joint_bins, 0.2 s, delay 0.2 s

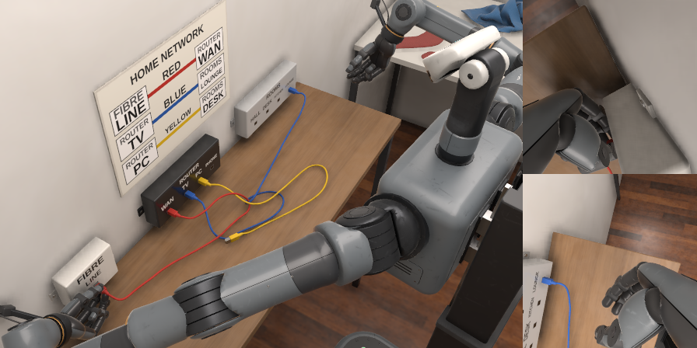R joints -13 82 19 96 -75 81 -75, 482 -385 173, 35 82 -46, 0 -49 -87, 25, tips 17 26 123, 25 68 125, 6 67 124, -13 40 67. L joints 56 76 -114 36 6 91 -129, 530 505 60, 28 -96 -4, 8 -2 100, 5, tips 15 -37 123, 25 -58 124, 6 -59 123, -14 -43 56. Torso joints 677. Base. Camera -152 787 1077, 45 -55 -71, -77 -64 0

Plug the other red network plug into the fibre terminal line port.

128 128 128 128 128 128 128 68 128 128 128 128 128 128 128 128 128 128 128 128 128 130 129 131 127 126 128 0 128 128 128 128 128 128 128 128 128 128 128 128 128 128 128 128
